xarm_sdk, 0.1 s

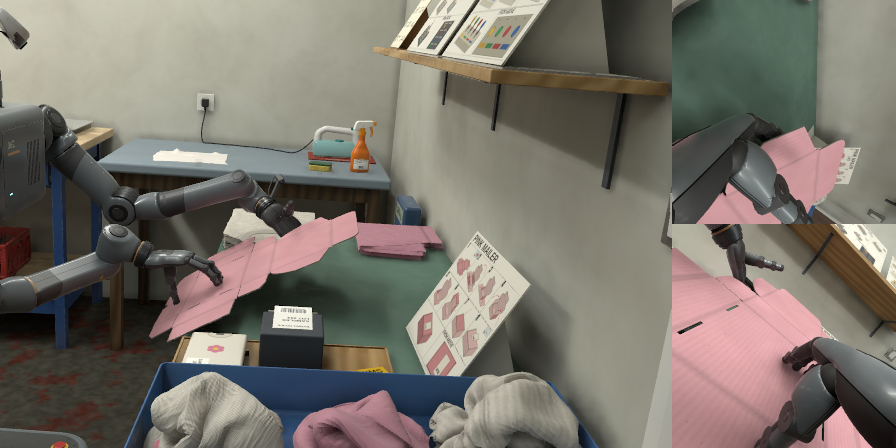R 547 -31 12, 54 0 -84, 84 2 54, 96, tips 17 -13 122, 29 106 123, 6 108 124, -18 107 121. L 788 134 152, 44 -86 26, -59 -5 80, 96, tips 17 13 122, 29 -106 123, 6 -107 124, -18 -107 121. Base. Camera 848 -1640 626, 1 97 -26, 100 1 8
right.set_servo_cartesian([547.5, -30.7, 12.4, 147.5, 0.5, 91.2])
right.set_gripper_position(850)
right.move_thumb(17.0, -12.9, 121.6)
right.move_index(29.1, 106.2, 123.4)
right.move_middle(5.6, 107.8, 124.3)
right.move_ring(-18.0, 106.9, 121.1)
left.set_servo_cartesian([788.3, 133.9, 152.0, 71.8, -32.2, 37.0])
left.set_gripper_position(850)
left.move_thumb(16.8, 13.0, 121.8)
left.move_index(29.1, -106.3, 123.4)
left.move_middle(5.6, -106.8, 124.2)
left.move_ring(-18.0, -107.0, 121.0)
base.move(0.0, 0.0, 0.0)

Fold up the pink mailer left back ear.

right.set_servo_cartesian([548.9, -30.9, 9.9, 147.6, 0.5, 91.1])
right.move_thumb(18.0, -12.8, 121.7)
right.move_index(29.1, 105.9, 123.5)
right.move_middle(5.6, 105.9, 124.7)
right.move_ring(-18.0, 106.8, 121.1)
left.set_servo_cartesian([788.5, 129.1, 151.0, 71.9, -32.2, 36.9])
left.move_thumb(16.8, 12.6, 122.0)
left.move_index(29.1, -106.0, 123.5)
left.move_middle(5.6, -106.7, 124.2)
base.move(-0.1, 0.0, 0.0)
